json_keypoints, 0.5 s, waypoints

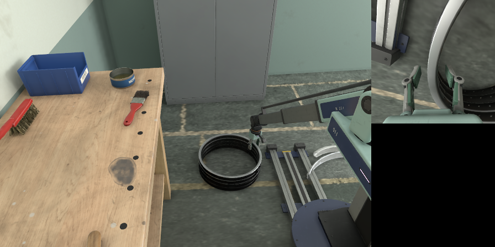R 224 -782 107, 1 2 -100, 91 42 2, 56. Camera 658 697 1523, 2 -78 -62, -100 3 -6
{"arm": {"points": [223.0, -783.7, 226.5, 190.0, -798.0, 105.9, 258.8, -765.7, 107.2]}}

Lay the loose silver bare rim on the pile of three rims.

{"arm": {"points": [223.0, -784.1, 289.4, 190.0, -798.4, 168.7, 258.9, -766.1, 170.1]}}
